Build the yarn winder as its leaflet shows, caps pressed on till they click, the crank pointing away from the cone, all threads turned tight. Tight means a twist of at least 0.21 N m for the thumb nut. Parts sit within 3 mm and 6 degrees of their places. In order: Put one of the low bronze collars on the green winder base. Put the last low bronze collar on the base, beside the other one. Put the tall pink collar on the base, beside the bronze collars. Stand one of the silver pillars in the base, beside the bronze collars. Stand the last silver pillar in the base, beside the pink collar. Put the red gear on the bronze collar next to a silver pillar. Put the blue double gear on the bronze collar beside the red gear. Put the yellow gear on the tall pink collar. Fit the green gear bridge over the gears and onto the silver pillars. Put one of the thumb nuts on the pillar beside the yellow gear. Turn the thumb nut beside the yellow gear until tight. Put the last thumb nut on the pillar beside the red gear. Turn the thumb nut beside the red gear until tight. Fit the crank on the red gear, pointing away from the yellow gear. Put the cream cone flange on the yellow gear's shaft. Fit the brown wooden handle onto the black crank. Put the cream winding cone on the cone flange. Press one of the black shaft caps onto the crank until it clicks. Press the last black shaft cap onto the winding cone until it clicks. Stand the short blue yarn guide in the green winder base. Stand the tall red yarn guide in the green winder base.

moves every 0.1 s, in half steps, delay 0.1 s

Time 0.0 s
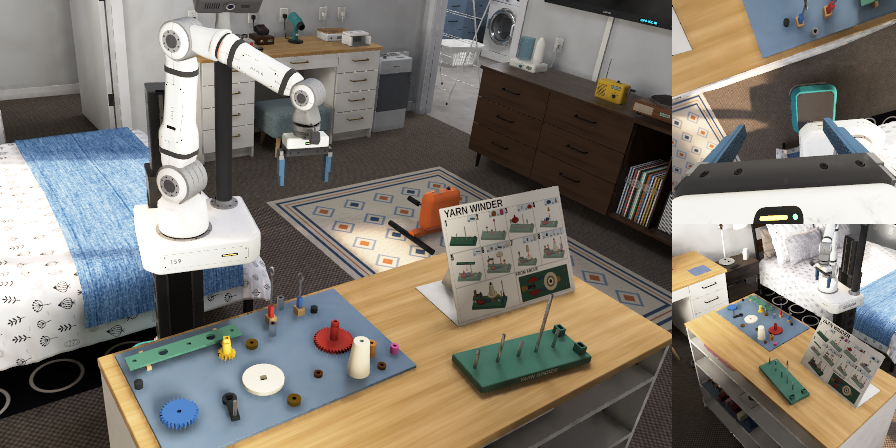C528 R489670628499600500407499463110e407591665

hold
R500496500
R500484500e500484500
R500468500e500468500
R500454500e500456500
R500446500e498456500
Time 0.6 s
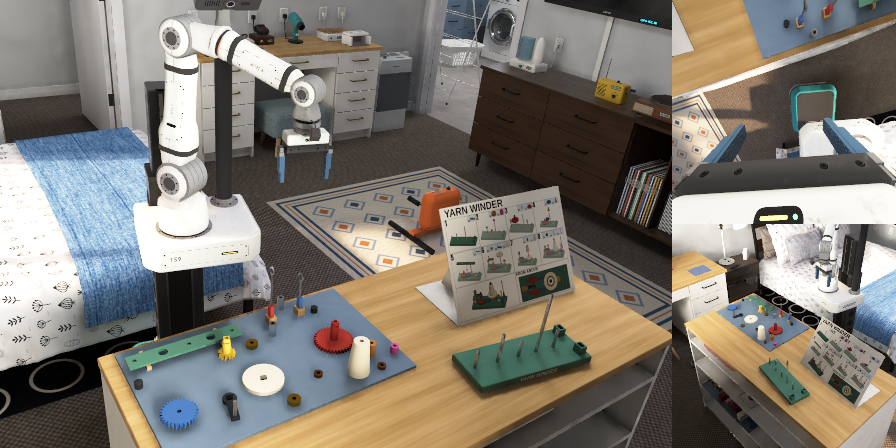C528 R489667628499600500407499463110e407588665

R500446500e498456500
R500452500e498456500
R500458500e500456500
R500458500e500456500
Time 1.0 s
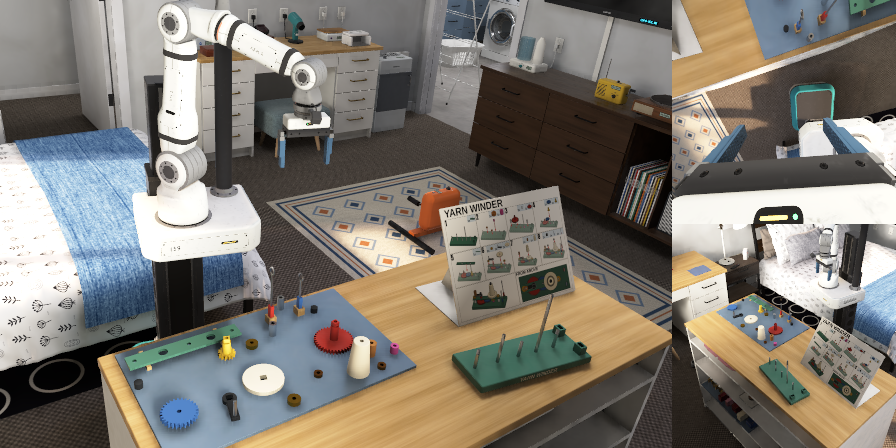C528 R489656628499600500407499463110e406580665

R500456500e500456500
R500456500e500456500
R500458500e500456500
R500458500e500456500
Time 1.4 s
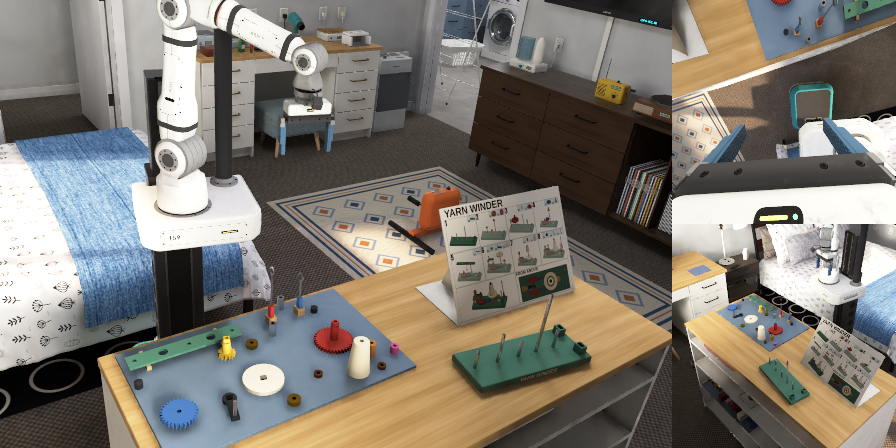C528 R489648628499600500407499463110e406571665

R500462500e502456500
R500474500e502462500
Re502478500
hold
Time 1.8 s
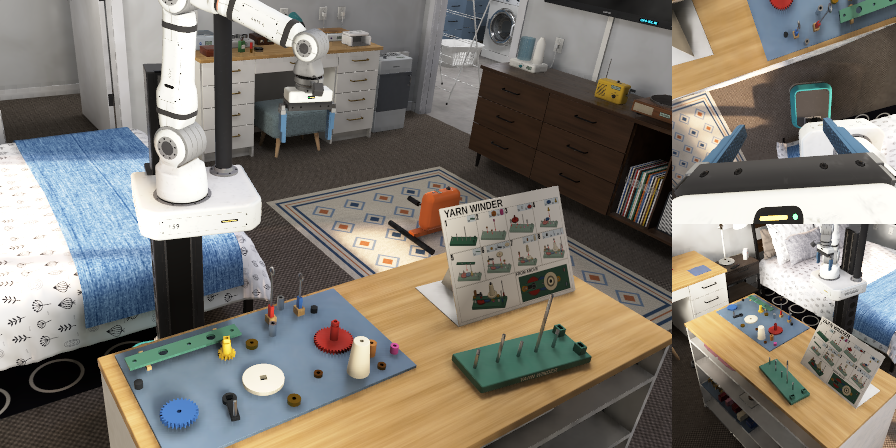C528 R489640628499600500407500463110e407562665

hold
hold
hold
hold
B500500502
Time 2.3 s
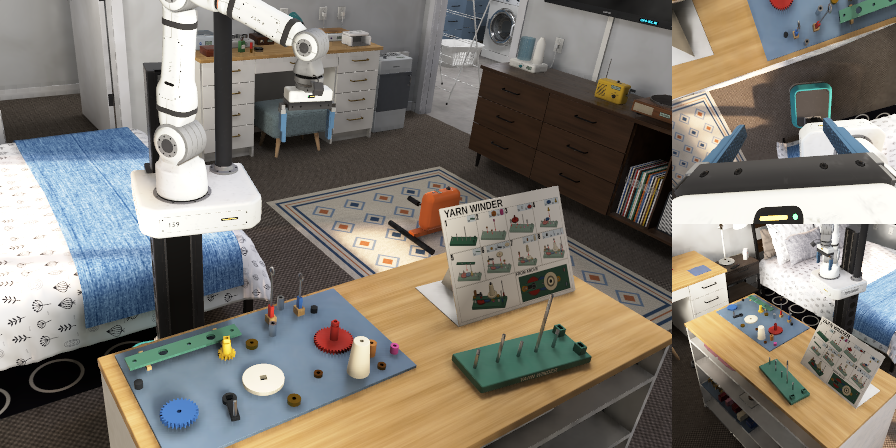C528 R489640628499600500407499463110e407561665

B500500508
B500500516
B500500527
R500500502 B500500538
R500500502 B501500548
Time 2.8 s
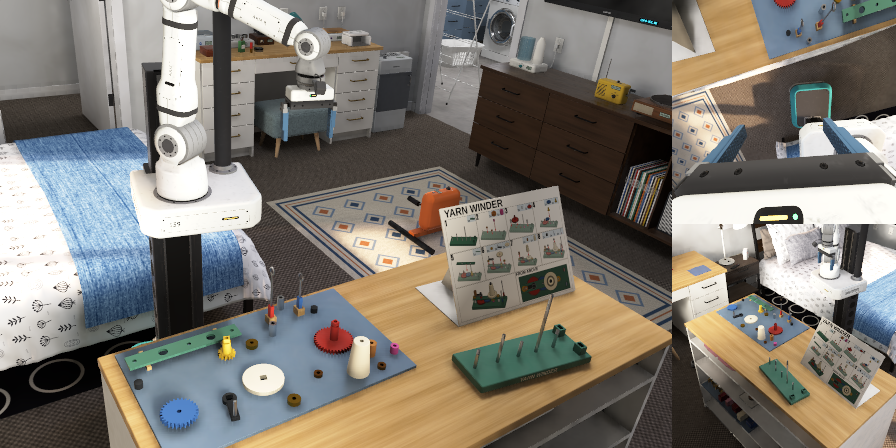C528 R490640630499600500408500461110e407561665

B501500558
R500498502 B501500567
B500500576
B500501583
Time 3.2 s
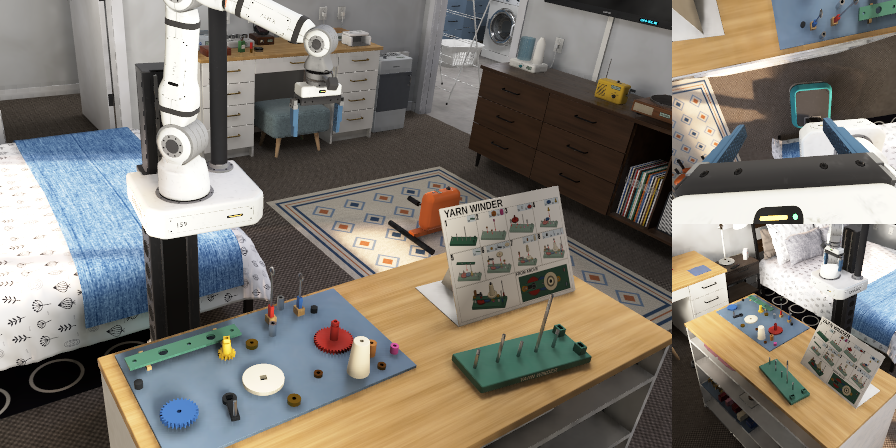C528 R495640641499600500413499451110e408561666

B501501593
R502502502 B501501600
B501501606
B501502611
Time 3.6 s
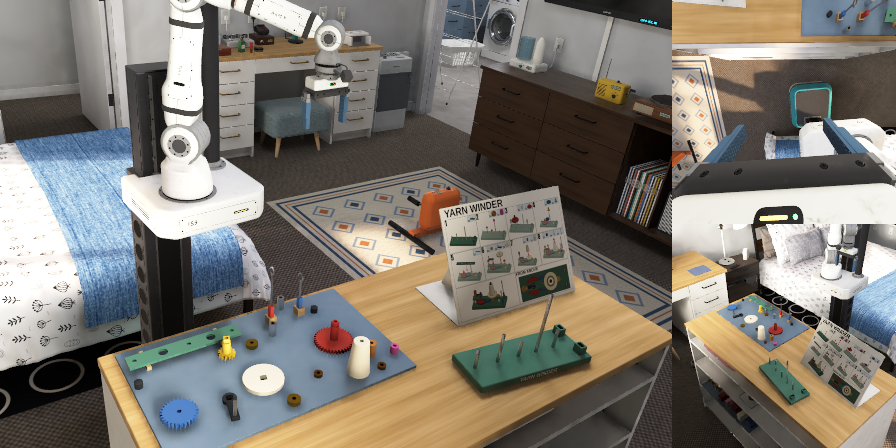C528 R500640660499600500423499436110e410561668

R500498500500498500500 B502503617
B501502620
R500500500 B499501623
B501503626
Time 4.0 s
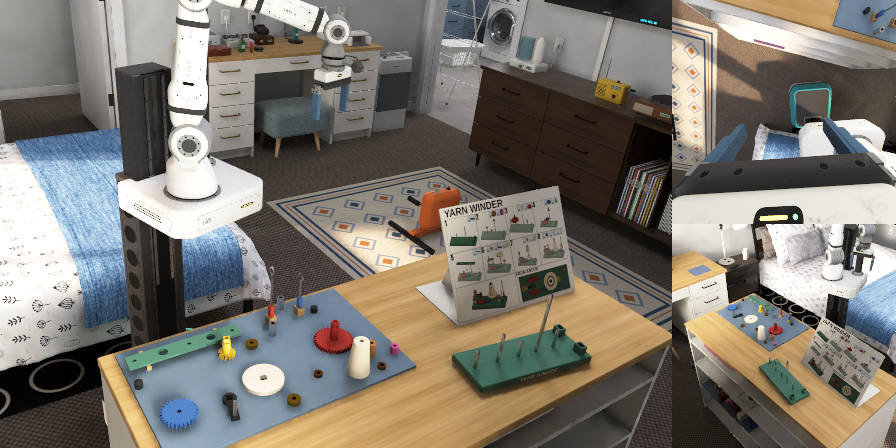C528 R502641684499600500441499419110e413561672

B503505623
B499500616
B497499617
B500504615
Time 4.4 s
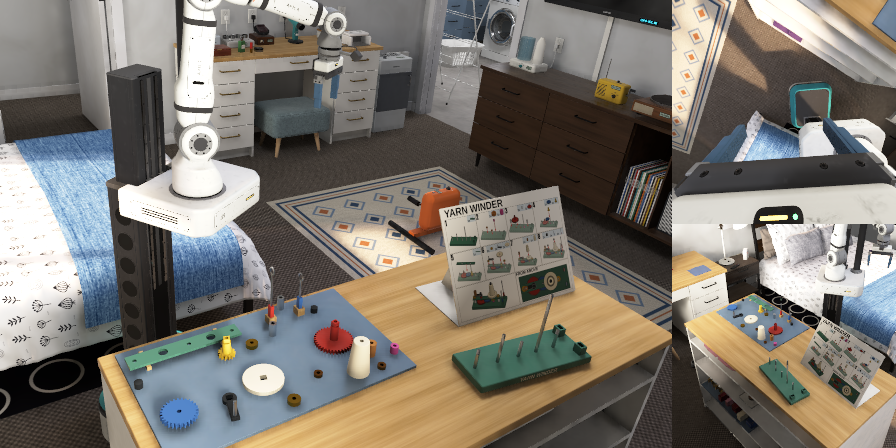C528 R497640712499600499465499406110e415561676

B500506612
B496499602
B496500604
B501506594
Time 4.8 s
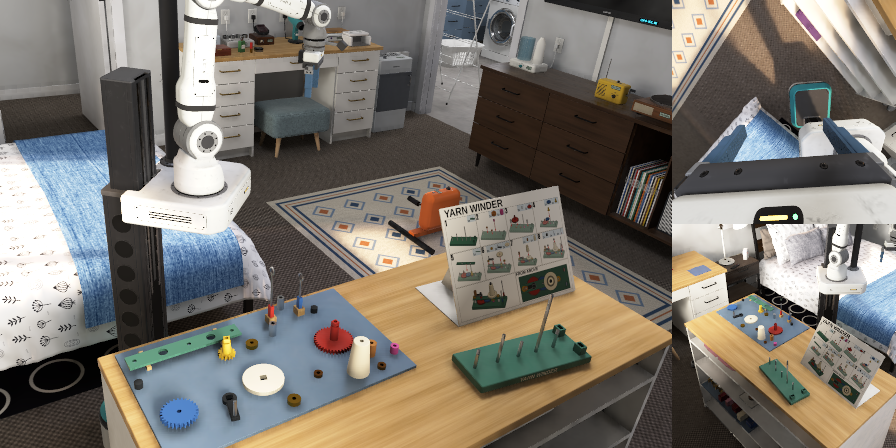C528 R485640736499600499489499401110e416561681

B500504588
R507504503 B498498577
R487488480 B499500577
R500498498 B501504571
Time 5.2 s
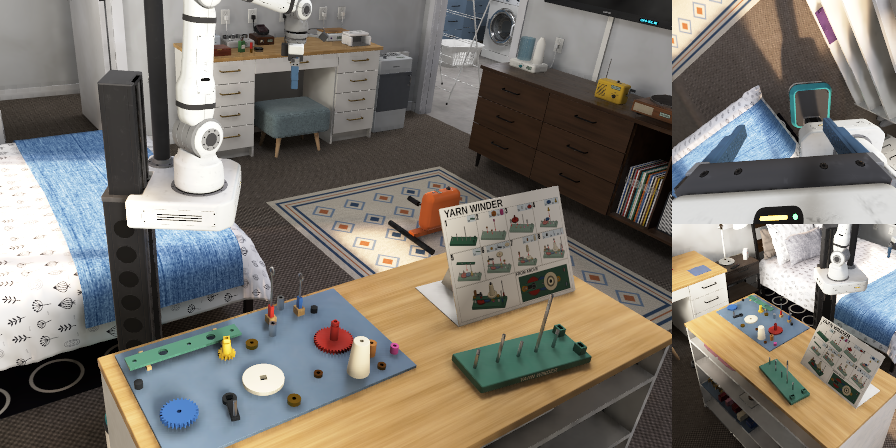C528 R472639752500600500509500400110e415561685

B498501564
B497499558
B499502550
R505504507500502500500 B500502543
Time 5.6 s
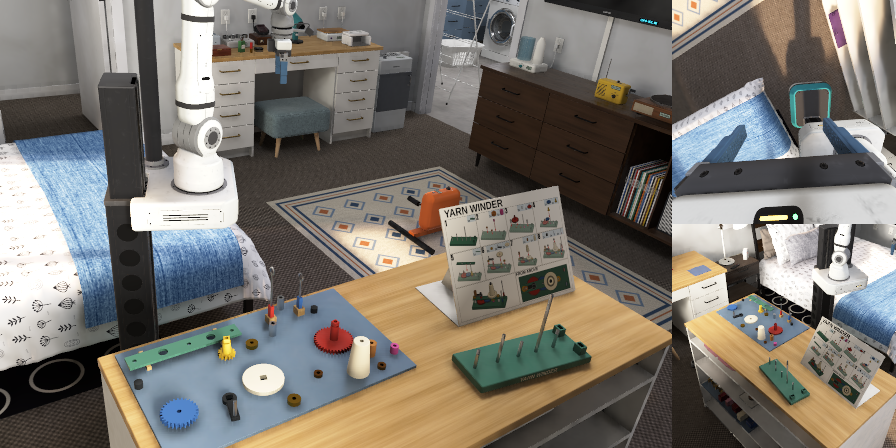C528 R462639762500600500523500403110e414561688

R508506509 B499500533
B499500526
hold
R505504507 B504501510
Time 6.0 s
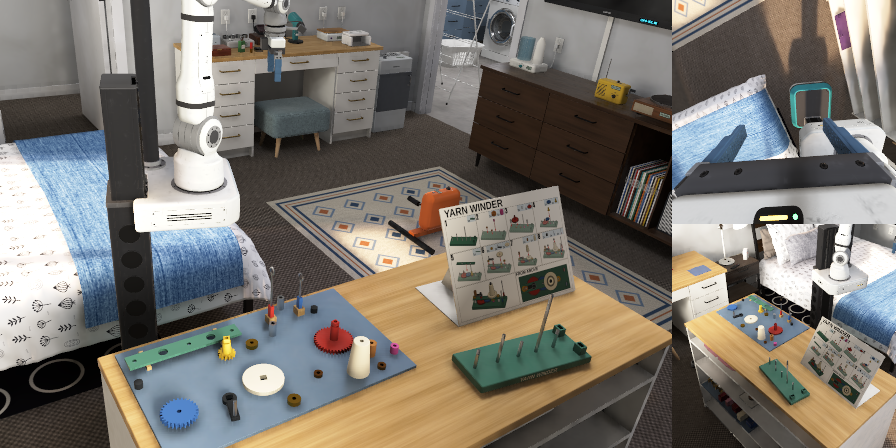C528 R457640767500600500528500404110e414561689

R504502501 B511501507
B520501504
B527500500
B535500495
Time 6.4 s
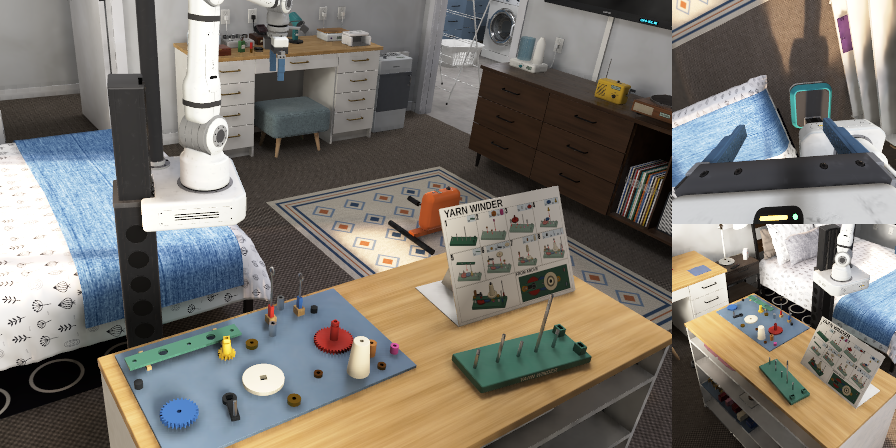C528 R460640771500600500531500405110e417561691

B541499493
B546499493
B550499494
B553498494
